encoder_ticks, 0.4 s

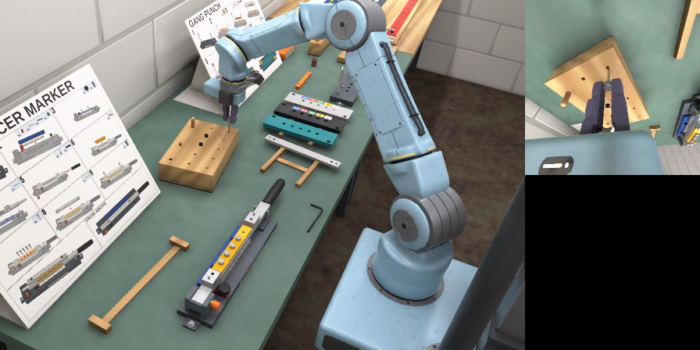R joints 34 42 22 86 -36 66 -110, 600 -203 966, 0 0 -100, -100 9 0, 10. Torso joints 518. Base. Camera 85 862 1717, 28 -73 -62, -90 -42 9
2439,2524,2302,3022,1643,2794,797,10,518,0,0,2048

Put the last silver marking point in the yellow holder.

2417,2428,2325,3167,1675,2736,868,0,518,0,0,2048
